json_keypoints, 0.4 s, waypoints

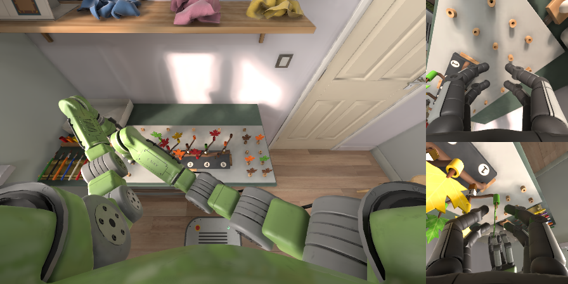R 435 374 1006, 28 35 -89, -77 64 1, 26, tips 18 -21 147, 18 21 147, -18 21 147, -18 -21 147. L 549 496 984, 12 -17 -98, 81 59 0, 27, tips 19 21 147, 18 -22 147, -18 -21 147, -18 21 147. Base. Head 0 57. Camera 104 4 1625, 54 0 -84, 0 -100 0
{"right": {"points": [401.7, 331.6, 1112.8, 453.0, 358.7, 1005.2, 417.5, 388.6, 1005.8], "thumb": [18.2, -21.4, 147.0], "index": [18.4, 21.0, 147.2], "middle": [-18.4, 20.9, 146.9], "ring": [-18.4, -21.5, 146.5]}, "left": {"points": [534.4, 516.3, 1101.0, 568.0, 510.1, 983.6, 529.9, 482.6, 983.5], "thumb": [18.6, 21.3, 146.7], "index": [18.4, -21.8, 146.7], "middle": [-18.4, -21.1, 147.1], "ring": [-18.4, 21.4, 147.0]}, "base": [0.0, 0.0, 0.000], "head": [0.000, 0.995]}

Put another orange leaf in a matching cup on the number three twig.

{"right": {"points": [402.0, 332.0, 1129.0, 453.7, 358.8, 1021.5, 417.4, 389.3, 1022.1], "thumb": [18.2, -21.8, 147.0], "index": [18.4, 22.0, 146.2], "middle": [-18.4, 21.8, 146.9], "ring": [-18.4, -21.8, 146.5]}, "left": {"points": [534.3, 516.1, 1101.0, 568.0, 510.2, 983.6, 529.6, 482.5, 983.5], "thumb": [18.6, 21.1, 146.7], "middle": [-18.4, -21.2, 147.0], "ring": [-18.4, 21.5, 147.0]}, "head": [-0.001, 0.996]}
